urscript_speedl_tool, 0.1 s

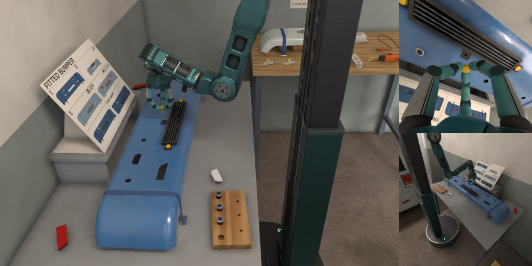R -181 653 1160, -2 100 1, -11 1 -99, 12, tips 0 -14 152, 14 8 152, -12 7 152. Base. Camera 845, -3 56 83, 100 6 0

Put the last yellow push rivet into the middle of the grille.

speedl(in_tool([-0.007, 0.002, 0.060, 0.00, 0.00, 0.00]), a=5)
rq_move(255)
set_thumb([0.000, 0.000, 0.000])
set_index([0.000, 0.000, 0.000])
set_middle([0.000, 0.000, 0.000])
set_base([0.000, 0.000, 0.00])
